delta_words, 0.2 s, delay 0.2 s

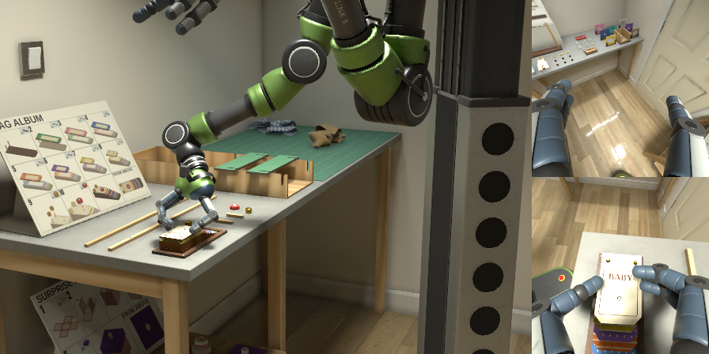R -194 503 1554, -27 75 -61, -95 -11 29, 40, tips 0 -30 130, 12 22 129, -12 31 131. L -141 24 1008, -73 57 -38, -47 -1 88, 126, tips 0 75 145, 12 -74 147, -12 -74 147. Base. Camera 547, 0 24 97, 100 0 0

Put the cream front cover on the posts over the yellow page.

R down 4 close 15t500508497i500500500m500489496 L right 0 B500500500
